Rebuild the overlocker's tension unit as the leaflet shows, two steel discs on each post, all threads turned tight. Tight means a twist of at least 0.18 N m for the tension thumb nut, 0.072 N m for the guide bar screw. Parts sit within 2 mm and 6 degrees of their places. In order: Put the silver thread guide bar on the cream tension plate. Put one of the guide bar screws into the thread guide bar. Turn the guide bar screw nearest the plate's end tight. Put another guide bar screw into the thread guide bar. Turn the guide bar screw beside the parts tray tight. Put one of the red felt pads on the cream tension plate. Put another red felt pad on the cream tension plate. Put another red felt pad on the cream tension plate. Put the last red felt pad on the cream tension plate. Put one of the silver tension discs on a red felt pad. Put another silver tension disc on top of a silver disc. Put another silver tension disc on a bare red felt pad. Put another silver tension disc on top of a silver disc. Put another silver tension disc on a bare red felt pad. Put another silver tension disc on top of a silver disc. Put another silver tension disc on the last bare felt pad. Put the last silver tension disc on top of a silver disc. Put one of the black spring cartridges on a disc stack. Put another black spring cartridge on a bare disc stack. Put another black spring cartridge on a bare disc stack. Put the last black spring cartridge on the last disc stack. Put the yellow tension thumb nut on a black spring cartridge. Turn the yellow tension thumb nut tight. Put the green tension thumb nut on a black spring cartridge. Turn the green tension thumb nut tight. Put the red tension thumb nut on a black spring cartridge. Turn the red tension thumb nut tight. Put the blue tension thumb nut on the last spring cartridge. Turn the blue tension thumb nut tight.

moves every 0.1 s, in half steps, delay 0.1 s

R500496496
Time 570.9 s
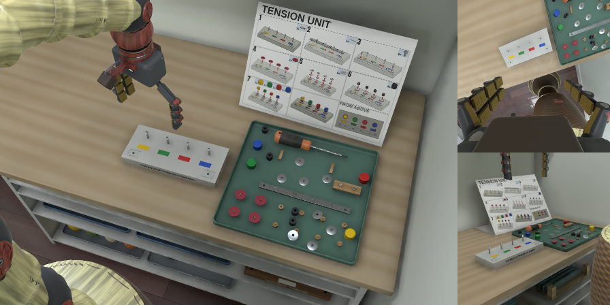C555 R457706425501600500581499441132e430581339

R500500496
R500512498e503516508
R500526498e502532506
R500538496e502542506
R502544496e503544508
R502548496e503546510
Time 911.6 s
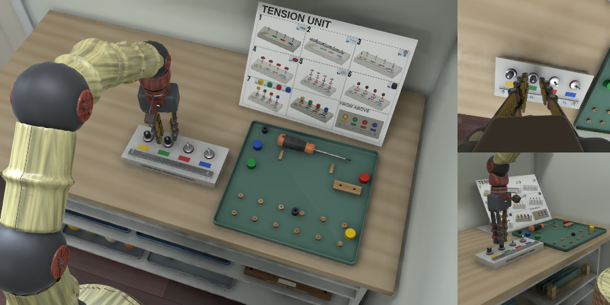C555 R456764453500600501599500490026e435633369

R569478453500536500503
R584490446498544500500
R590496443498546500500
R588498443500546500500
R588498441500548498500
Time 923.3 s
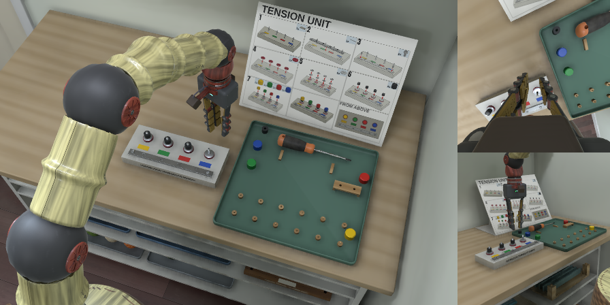C555 R491760455499600499576500435025e451638373

R596496527502436498500
R588500526502442498500
R578506522502448498500
R561514518502456498500
R543522513502464498500
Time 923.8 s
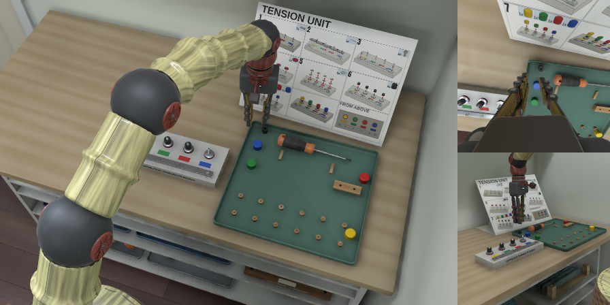C555 R518762464499600499600501491025e465649381

R525524506502478498500
R510520501502490498500
R502510498
R500502496
hold
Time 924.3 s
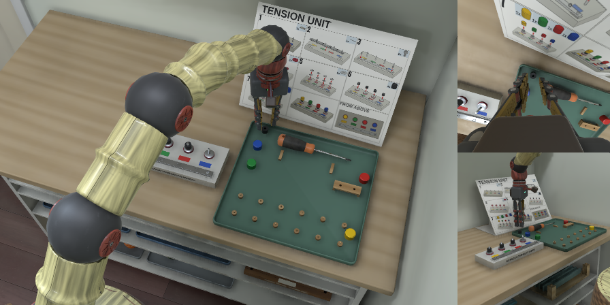C555 R522767465500600500600500505025e469655384

hold
R500500498500500500503
R498512496
R498526496
R498532496
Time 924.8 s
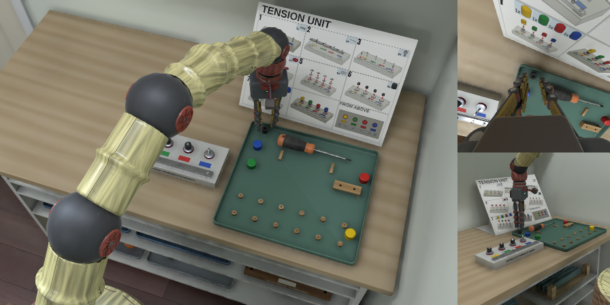C555 R522770465500600499600500505025e469655384

R500528496
R500520496
R500514496
hold
hold
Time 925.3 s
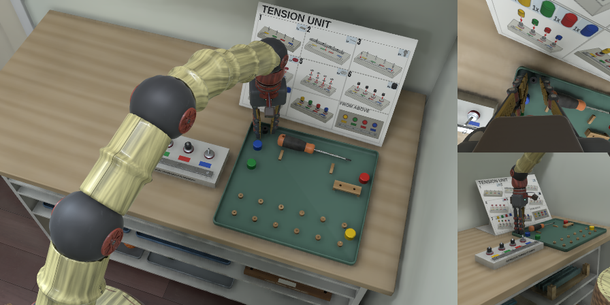C555 R522777465500600500600500505028e470658386

R500496498500500500481
hold
hold
hold
hold
hold
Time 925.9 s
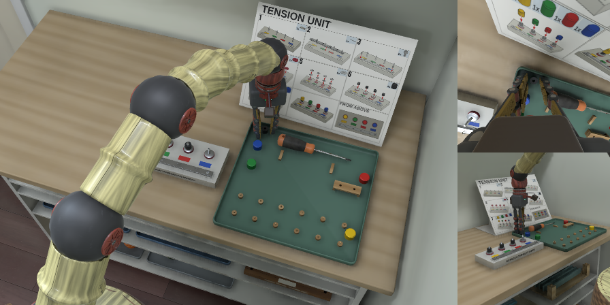C555 R522777465500600499600500505025e470659386

hold
hold
hold
hold
R500476498500500500504
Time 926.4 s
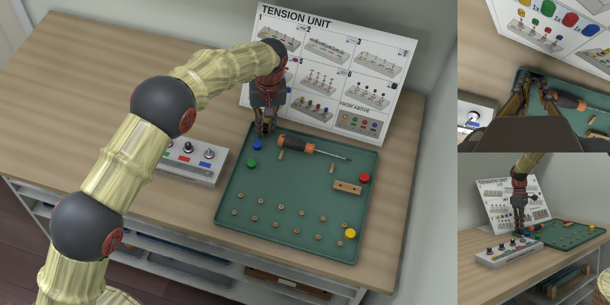C555 R522777465500600499600500505016e470659386

R498454496
R481436485
R460434473
R437444458
R418464448
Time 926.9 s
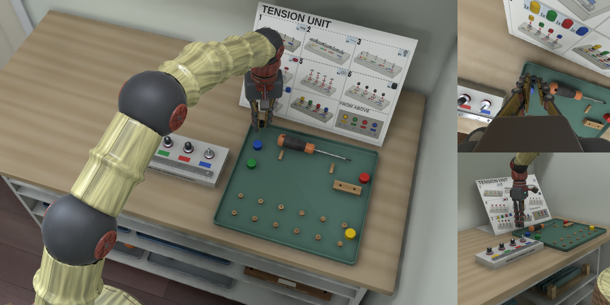C555 R518765463501600500600499505016e466650381

R412478444
R412486444
R420492450
R431496457
R445500464
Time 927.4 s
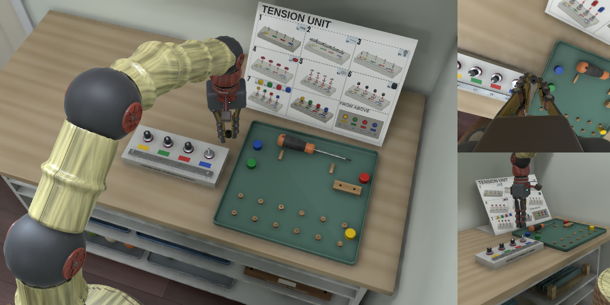C555 R495760449501600500600499505016e452635369

R458502469
R470504480500500502500
R481506487
R491504493
hold
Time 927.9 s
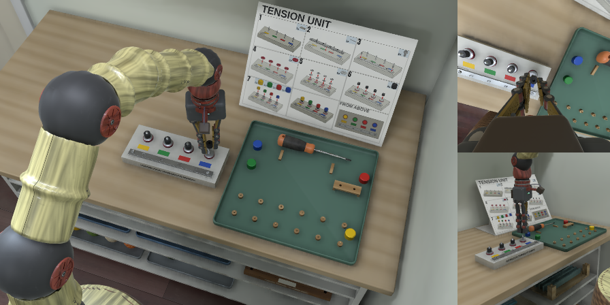C555 R484762442500600500600500505016e446632364

hold
hold
R500498496
R500500496
R500504496
R500506496
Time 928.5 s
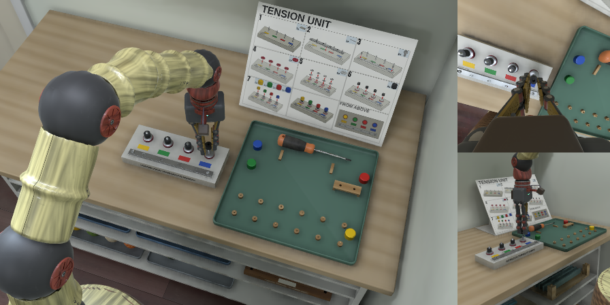C555 R484762442500600500600500505016e446632364

R500508496
R500508498
R498506496
R502504498
R506500498
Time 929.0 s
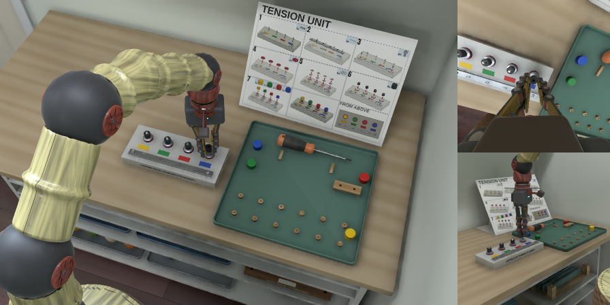C555 R483765442500600500600500505016e447633365

R502498500
hold
R500498496
R500498494
hold
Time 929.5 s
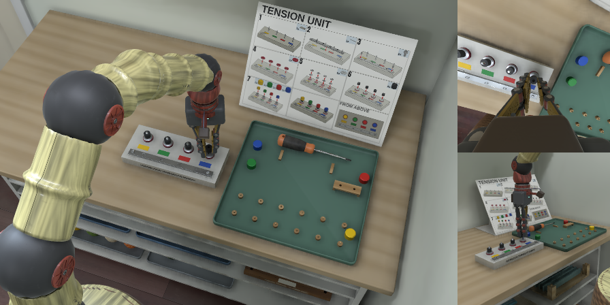C555 R484765442500600499600500505016e447633365

R500500498
R500504498
R500506498
R502506498
R502506496
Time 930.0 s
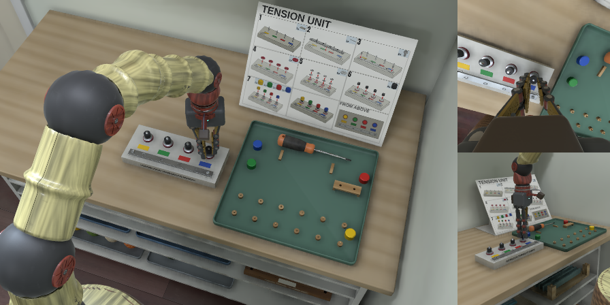C555 R484767442500600500600500505016e447634366

R500502496
R500500498
hold
hold
hold
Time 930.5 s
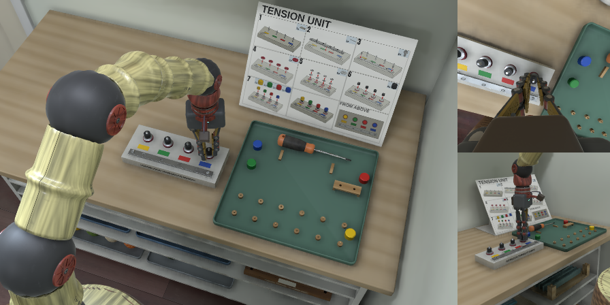C555 R484768442500600500600500505016e448634367

R500496496500500500510
hold
hold
hold
hold
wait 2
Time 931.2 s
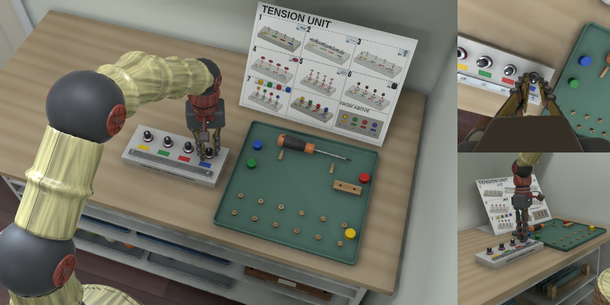C555 R484768442500600499600500505025e448634367

R502496498
R502486498
R502464498
R515454487502496500500
R544464469500488500500
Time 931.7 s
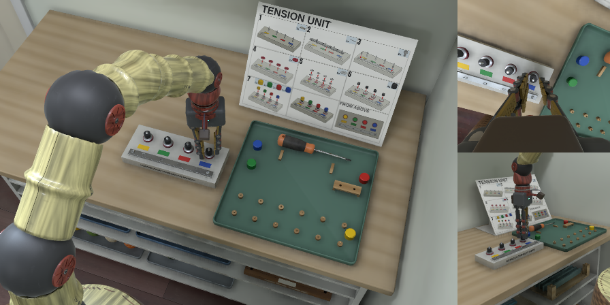C555 R484765442500600499600500505026e447633365

R571478451500482500506
R588490443500478500500
R592496439500478500500
R592498439500476500500
R592498439500476498500
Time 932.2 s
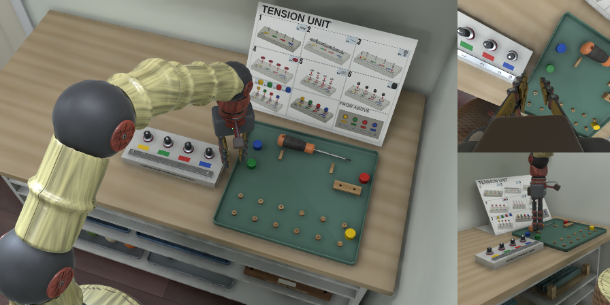C555 R503760430499600500598501521032e454631358

R592498439498476498500
R592496439498476498500
R592496439500476498500
R592498439500478498500
R592498439500478498500
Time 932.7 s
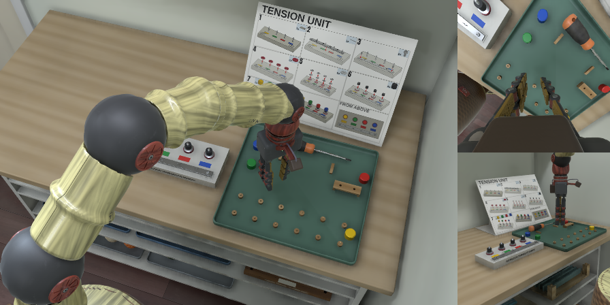C555 R528760414499600500590501543032e464632353

R592496439500476498500
R592498439500476498500
R592498441500476496500
R590498443498478496500
R580504446498480498500
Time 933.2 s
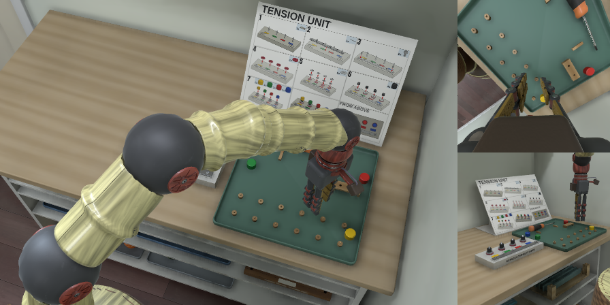C555 R553760397499600500578500562032e477637348

R569514455500480498500
R552526466500484498500
R532534478500488498500
R515536489500490498500
R504528496
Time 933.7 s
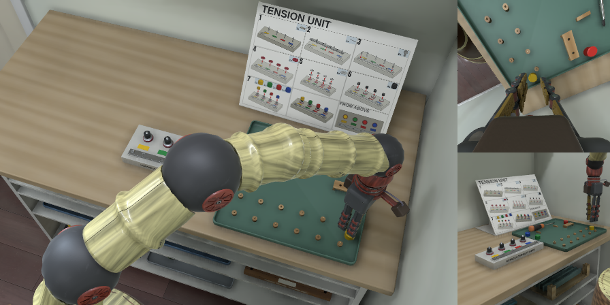C555 R571766386499600500567501574032e489644345

R498514500
R496502500
R498498500500500498500
R498496500
hold
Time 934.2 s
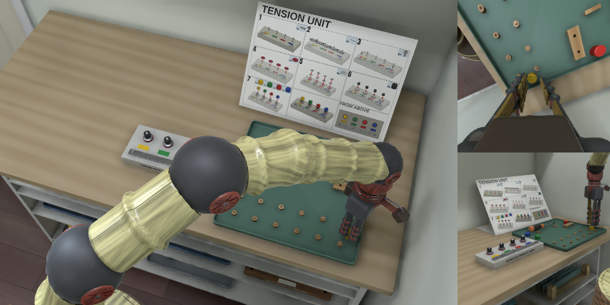C555 R572771386500600500565500576032e490646346

hold
hold
R494496500
hold
hold
hold
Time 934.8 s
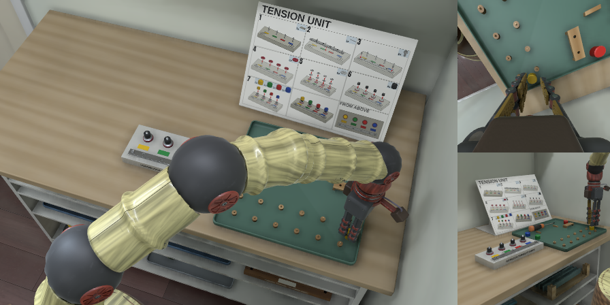C555 R571771386500600499565500576032e490646346

R494506498500508500500
R490514499500514500500
R490516499500510500500
R494512498
hold
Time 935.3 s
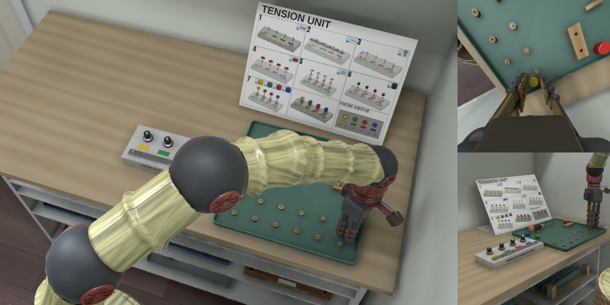C555 R570774386500600499570500571032e490647346

hold
R498496498500500500485
hold
hold
hold
R496496500
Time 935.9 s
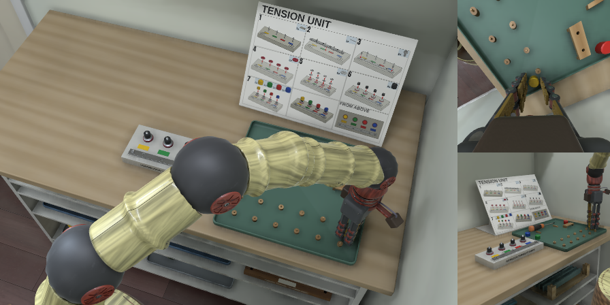C555 R570775386500600499570500571030e491647346

hold
hold
hold
hold
hold
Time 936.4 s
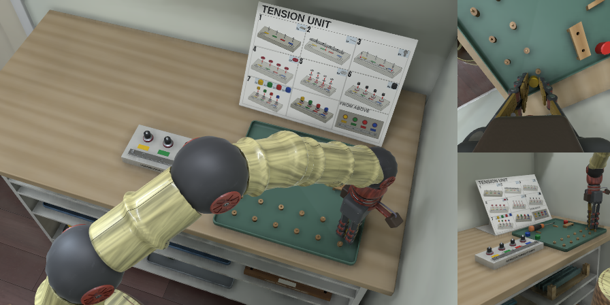C555 R570775386500600499570500571024e491647346

R496476500
R490458505500498500500
R469454516500488498500
R442464528500476500500
R421474542500468500500
